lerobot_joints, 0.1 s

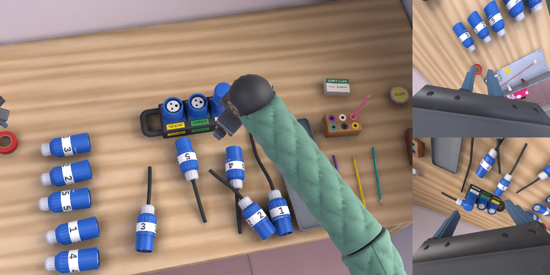R joints 5 98 10 110 95 -87 -13, 634 -646 288, 26 -3 -96, -53 83 -17, 102. L joints 102 19 -89 91 -76 88 -68, 767 -118 257, -3 -13 -99, -63 77 -8, 26. Torso joints 565. Camera 178 -380 1346, 37 -16 -92, -29 -95 5
{"right_j1.pos": 5.0, "right_j2.pos": 97.5, "right_j3.pos": 9.5, "right_j4.pos": 109.8, "right_j5.pos": 94.9, "right_j6.pos": -87.0, "right_j7.pos": -12.7, "right_grip.pos": 93, "left_j1.pos": 101.8, "left_j2.pos": 18.6, "left_j3.pos": -88.8, "left_j4.pos": 91.3, "left_j5.pos": -75.5, "left_j6.pos": 87.7, "left_j7.pos": -67.8, "left_grip.pos": 23, "t1.pos": 564.6}

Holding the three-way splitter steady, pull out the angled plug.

{"right_j1.pos": 9.6, "right_j2.pos": 88.9, "right_j3.pos": 9.5, "right_j4.pos": 113.3, "right_j5.pos": 85.0, "right_j6.pos": -87.3, "right_j7.pos": -27.6, "right_grip.pos": 93, "left_j1.pos": 100.5, "left_j2.pos": 15.9, "left_j3.pos": -90.0, "left_j4.pos": 89.3, "left_j5.pos": -75.3, "left_j6.pos": 81.7, "left_j7.pos": -47.5, "left_grip.pos": 23, "t1.pos": 563.2}
